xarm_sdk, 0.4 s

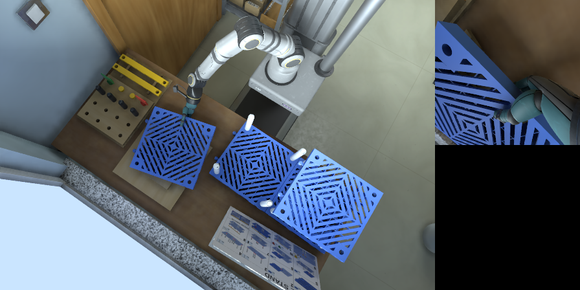R 518 -233 55, 96 23 -13, -13 -3 -99, 22, tips 15 23 106, 20 58 105, 4 58 104. Base. Camera 732 107 1264, -18 -13 -98, -56 83 -1
arm.set_servo_cartesian([518.2, -233.4, 54.9, -97.7, 0.0, -76.6])
arm.set_gripper_position(233)
arm.move_thumb(14.8, 23.3, 105.5)
arm.move_index(20.0, 57.9, 105.1)
arm.move_middle(3.7, 58.1, 104.5)
base.move(0.0, 0.0, 0.0)

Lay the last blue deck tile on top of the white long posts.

arm.set_servo_cartesian([517.3, -233.8, 59.8, -93.7, 0.0, -76.3])
arm.set_gripper_position(75)
arm.move_thumb(18.3, 55.1, 93.1)
arm.move_index(18.0, 40.3, 99.0)
arm.move_middle(4.0, 41.3, 96.4)
base.move(0.0, -0.1, 0.0)
